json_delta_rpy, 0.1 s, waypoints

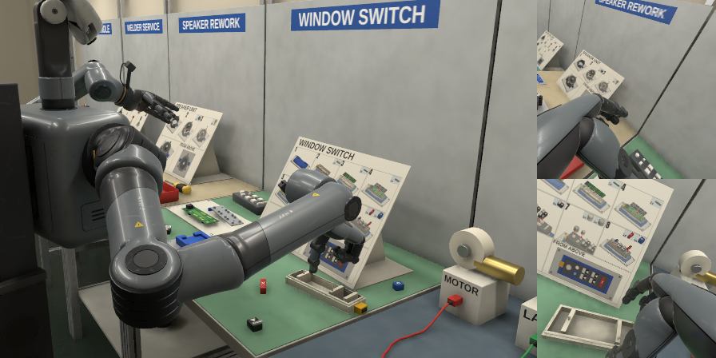R 366 -454 87, 9 24 -97, 92 -38 -1, 45, tips 17 4 124, 27 88 125, 6 44 75, -13 40 66. L 518 223 315, 57 -63 -53, -74 -68 2, 96, tips 17 13 122, 29 -106 123, 6 -107 125, -18 -107 121. Base. Camera -462 -956 521, 75 61 -26, 63 -77 2

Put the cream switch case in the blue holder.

{"right": {"position": {"x": 7.2, "y": 5.5, "z": -27.4}, "rotation": {"roll": -3.2, "pitch": 1.1, "yaw": 2.9}, "grip": 0.39, "thumb": {"thumb_x": 0.0, "thumb_y": 2.9, "thumb_z": 0.0}, "index": {"index_x": -0.5, "index_y": -5.0, "index_z": 0.0}, "middle": {"middle_x": 0.0, "middle_y": 0.0, "middle_z": -0.1}, "ring": {"ring_x": 0.1, "ring_y": 0.0, "ring_z": -0.1}}, "left": {"position": {"x": 0.2, "y": 0.0, "z": 0.0}}, "base": {"forward": 0.7, "left": 0.0, "turn_left": 0.0}}
